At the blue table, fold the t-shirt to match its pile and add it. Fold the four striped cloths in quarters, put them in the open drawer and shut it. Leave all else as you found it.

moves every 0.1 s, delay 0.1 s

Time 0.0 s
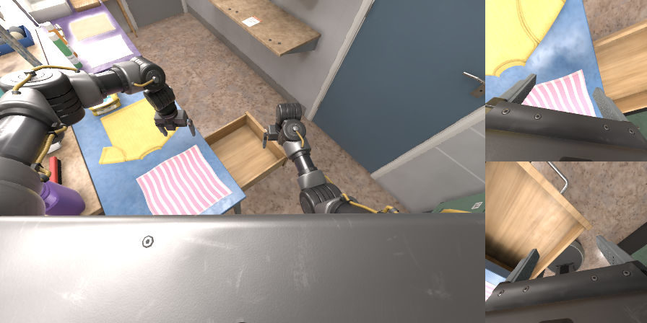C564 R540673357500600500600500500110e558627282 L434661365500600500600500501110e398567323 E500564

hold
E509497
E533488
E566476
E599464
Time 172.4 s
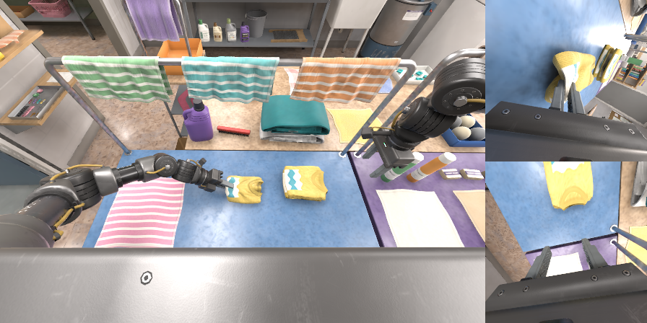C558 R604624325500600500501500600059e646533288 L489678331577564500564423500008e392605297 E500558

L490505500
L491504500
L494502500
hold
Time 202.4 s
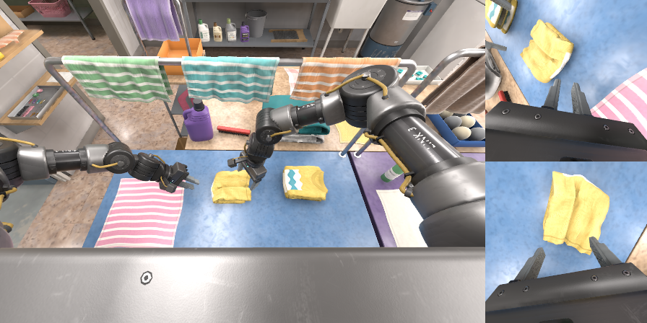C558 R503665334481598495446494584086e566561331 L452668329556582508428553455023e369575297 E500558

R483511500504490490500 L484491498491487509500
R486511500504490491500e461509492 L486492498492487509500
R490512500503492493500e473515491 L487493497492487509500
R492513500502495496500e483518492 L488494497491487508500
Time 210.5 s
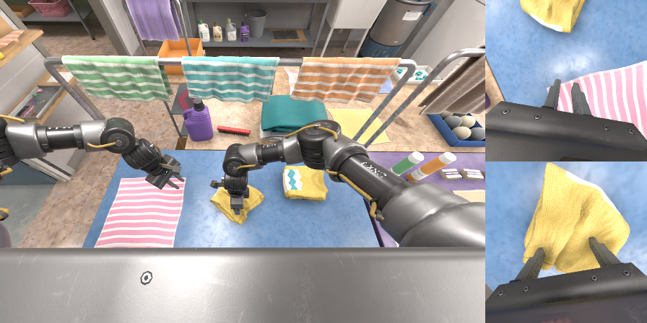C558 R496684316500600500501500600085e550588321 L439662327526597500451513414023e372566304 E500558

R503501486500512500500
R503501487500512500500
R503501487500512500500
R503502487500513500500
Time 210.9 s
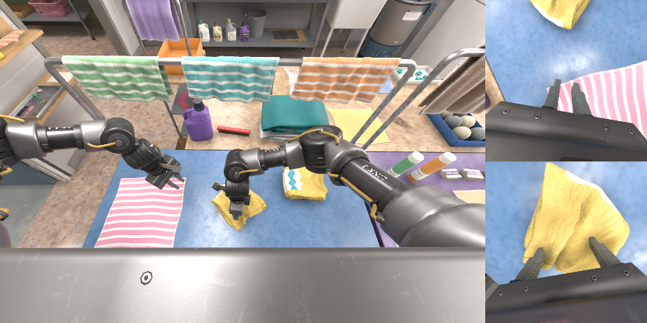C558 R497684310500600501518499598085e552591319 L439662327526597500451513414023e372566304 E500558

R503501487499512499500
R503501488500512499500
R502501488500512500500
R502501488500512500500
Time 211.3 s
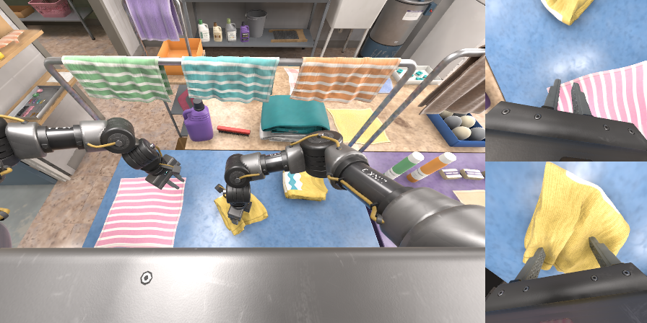C558 R498684305500600501535499594085e553594318 L439662327526597500451513414023e372566304 E500558

R503501489500512500500
R503502489500512500500
R503502490500513500500
R502501491499513500500
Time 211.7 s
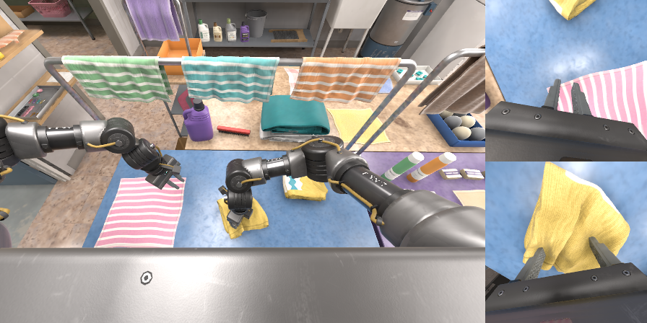C558 R499685301500600501551500586085e554597316 L439662327526597500451513414023e372566304 E500558

R502501492500512500500
R502501492500512500500
R502501492500512500500
R502502493500512500500
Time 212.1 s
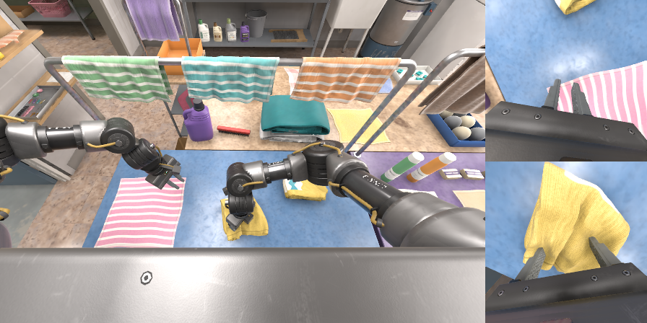C558 R500684298500600501565500576085e555600314 L439662327526597500451513414023e372566304 E500558

R501502496500508500500
R500501498
hold
hold
R500496499e497495503 L502500495499495500518
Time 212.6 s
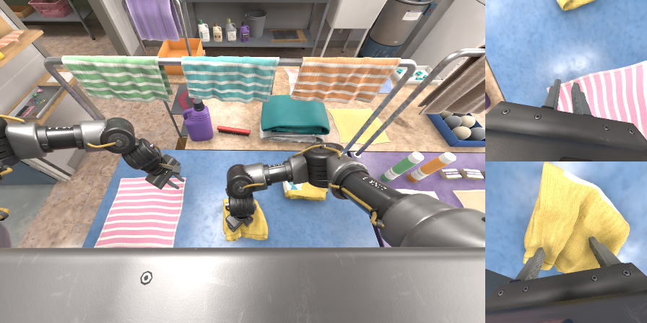C558 R500684297500600501572500570085e556601313 L439662327526597500451513414023e372566304 E500558

R500491499e496489507 L505500490497490500500
R500487500e495486509 L507500485496487500500
R500486500e495485509 L508501483497487500500
R501485499e494482510 L509501481497487500500
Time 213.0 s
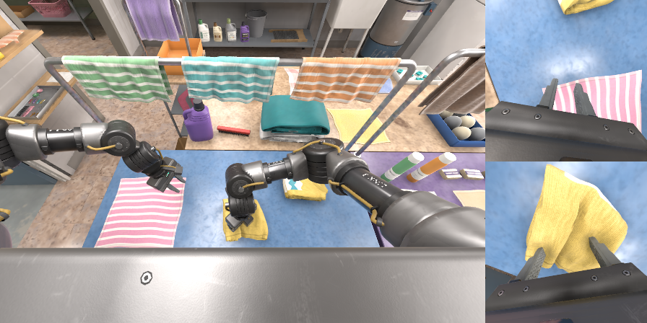C558 R500682296500600501572500570085e555598316 L441662324526597500461510409039e372567304 E500558

R502485498e494480511 L511501479496487500500
R503486497500499501500e500482511 L513502478496487500500
R506487496500498503496e506485510 L514503476497488500500
R512488493500497504500e512485510 L515503475497488500500
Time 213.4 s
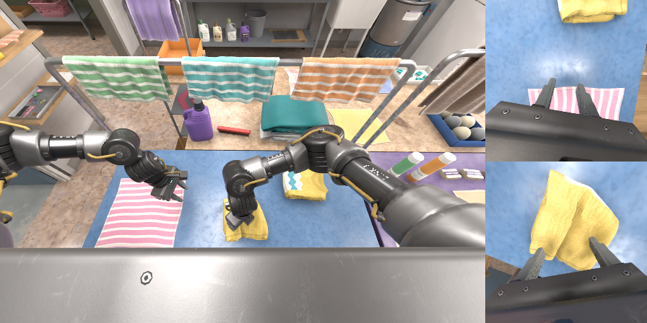C558 R501676296499600501572500570085e553590320 L445663316526597500479505402041e373570303 E500558

R517489491500497504500e515483510 L517503474496487500500
R521490489500497504496e517483509 L518503474496487500500
R523492488500497504500e522490506 L519504474497488500500
R523495488499497504496e526498502 L518505475497488500500
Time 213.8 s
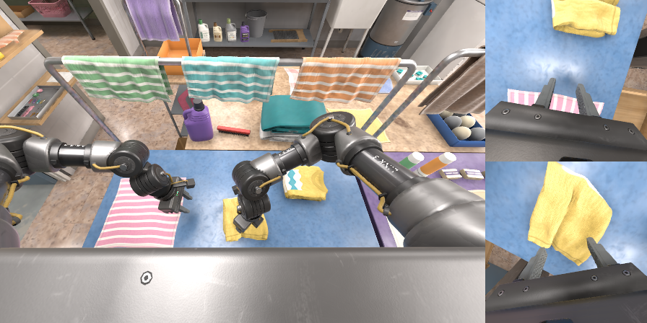C558 R507671292493600501568504573077e559584324 L452664305526597500497501400041e376575305 E500558

R522497488499497504500 L520505475496487500500
R522499489500497504496 L521505477496487500500
R520500489500498504500 L520506478497487500500
R519501490500497504496 L520507478497487500500
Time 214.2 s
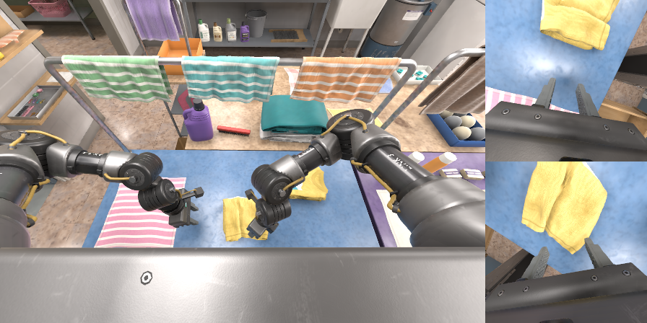C558 R516669287488599500565508576069e570584324 L459666295526597500515496401041e383581307 E500558

R518502490500497504500 L519507480496488499500
R517502490500497503496 L519507482496488499500e523513506
R516503491501497504500 L518507484496487500500e524512507
R514503493501497504496 L516506486497487500500
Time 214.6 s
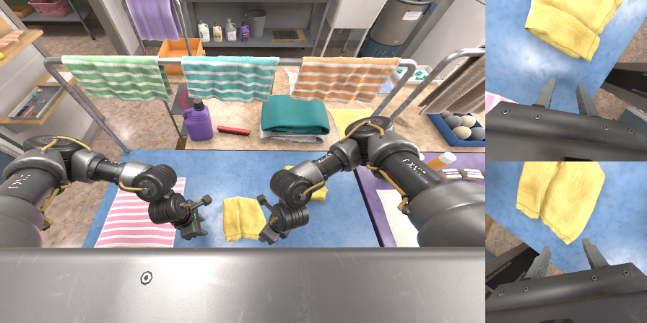C558 R523670283482598500561511578061e583587321 L467669287526596500532491406041e392588310 E500558

R513504493500498504500 L514506488497487500500
R510503494500498504496 L512505489497488500500
R508503495500497504500 L509504492497489500500
R504502497500498503496 L506502495497492500500
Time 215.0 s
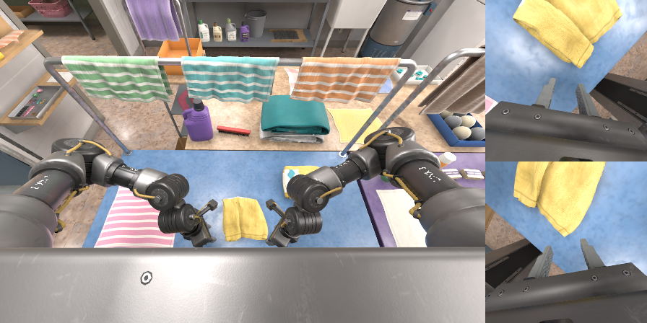C558 R528671281477597500558514580053e595590316 L473671282526597500549487414041e400593311 E500558

hold
R499500500500500500496 L500500500500500500500
hold
R500500500500500500496
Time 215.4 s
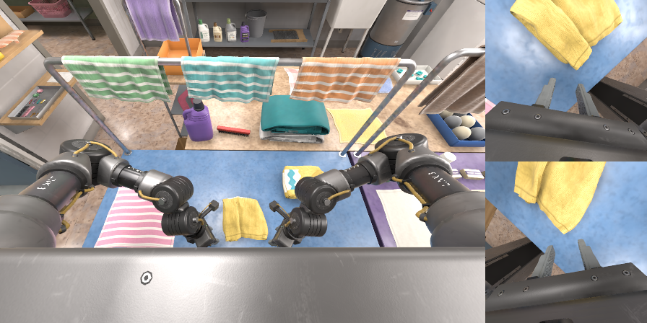C558 R529672280474597500556515581045e600591313 L475672281526597500555485418041e402594311 E500558

hold
hold
R500499500
hold
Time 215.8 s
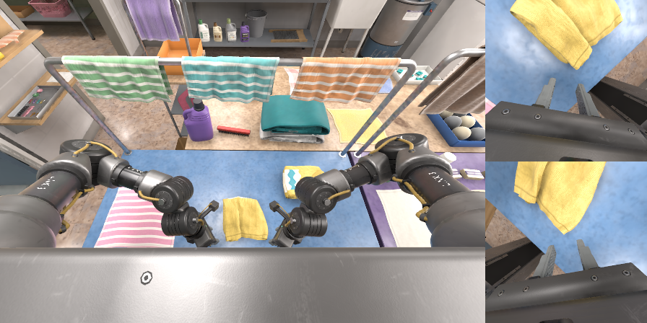C558 R530672280474597500556515581041e601591313 L475672280526597500554485417041e402594311 E500558

hold
R499500501501499499496 L501500500501508501500
R498501501501498499500 L503500500503516501500
R497501502501498499500 L505500500504520501500
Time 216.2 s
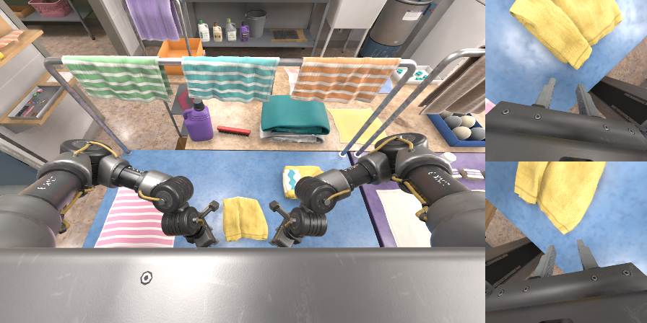C558 R530672280475597500556515582041e600591313 L475672280526597499551486415041e403594311 E500558

R498501502501498499496 L505500499504520501500
R497501503502498499500 L505500499504520502500
R496502503502497500496 L505500499504520502500
R496502503501497500500 L506500500503520502500
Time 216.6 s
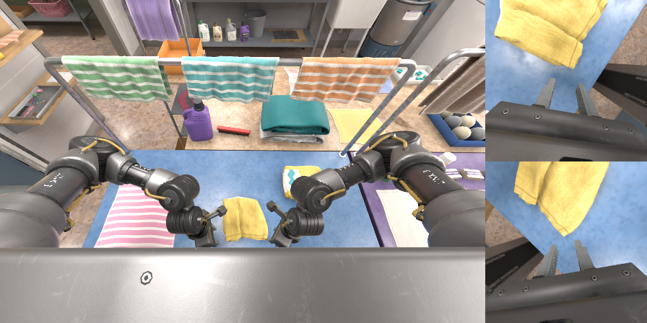C558 R528672281476597501553512584033e597591314 L477672280524597498525491404041e408594314 E500558

R496502502501498499500 L507501500503520502500e518495509
R496502503501498499500 L507501499504520501500
R496502503501498499500 L506501499504519501500
R496503503502497499500 L506501500504519501500
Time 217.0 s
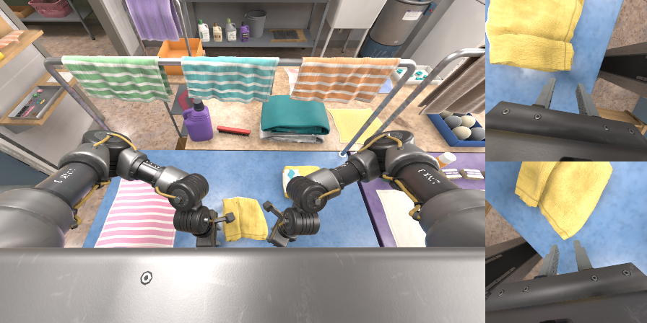C558 R527673282477597502550511586029e594592315 L479672280520598496497497400041e414592317 E500558

R496503502 L507501500504520502500
R497504502501498499500 L506501499504520502500
R497504502501498500500 L507501499503520502500
R497504502501497500500 L505502499503520501500
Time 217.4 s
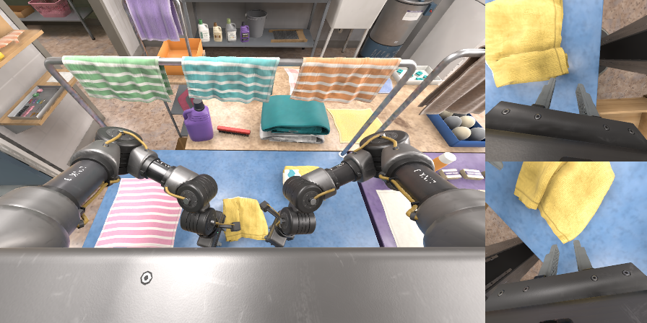C558 R525674283478597503548508587029e592592316 L482673280517598496469502405041e422592319 E500558

R497504502502497499500 L505503500504520501500
R497504501502497499500 L504504500504520501500
R497504501e493500502 L504504500504519502500
R498505501501498499500e495500502 L504505500504519502500
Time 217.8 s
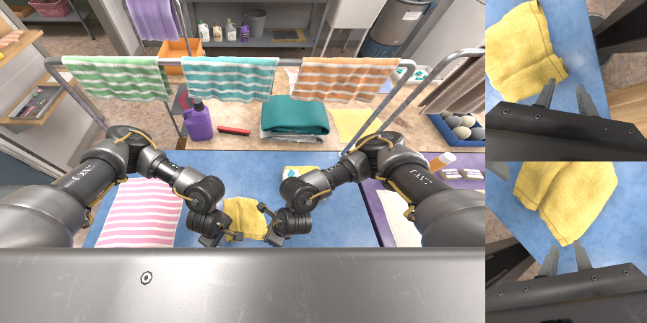C558 R524676284479598504544506590029e590593316 L484674280515599497443506418041e427592320 E500558

R499505501501498499500 L505505500504520501500e514498502
R499505500502497499500 L503506500503520501500
R498504500 L503506500503520502500
R498504500501498500500 L502506500504520502500
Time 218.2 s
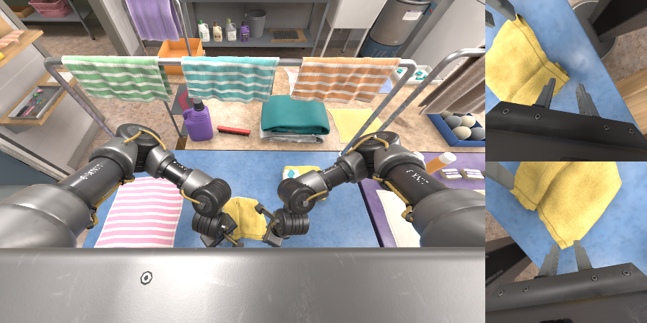C558 R523678284480598505541504591029e588594316 L486676280512599498422508438041e433591320 E500558

R499505501501498499500 L502505499504520501500
R500505500501497499500 L502505500504519501500
R499504500502497499500 L502505500503519501500
R500503500 L501504500503514501500
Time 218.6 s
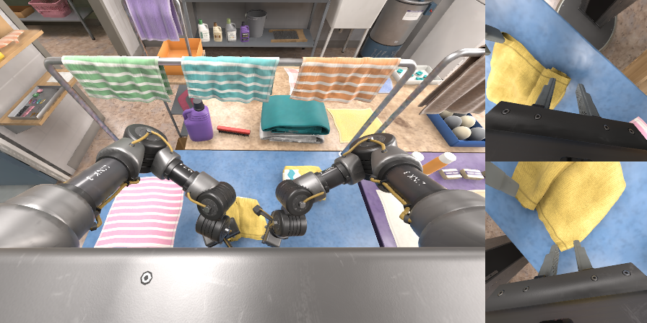C558 R523680285480598506538502592029e587595315 L487678280509600501408509462041e437592320 E500558

R500502500501498499500 L500503500502509501500
hold
hold
hold
